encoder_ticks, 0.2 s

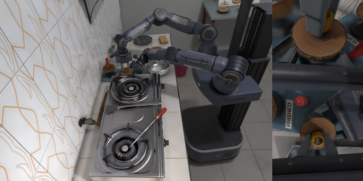R joints 9 65 38 53 125 -79 118, 639 -160 105, 0 0 -100, -100 1 0, 29. L joints -34 101 28 37 69 -78 112, 633 -163 28, 76 39 -52, 46 -89 0, 73. Torso joints 480. Base. Camera 569 955 932, 1 -73 -69, -99 8 -11
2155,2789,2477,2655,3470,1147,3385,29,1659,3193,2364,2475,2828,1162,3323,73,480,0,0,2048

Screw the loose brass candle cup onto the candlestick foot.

2141,2780,2439,2658,3503,1162,3674,0,1658,3194,2363,2473,2827,1163,3322,64,480,0,0,2048
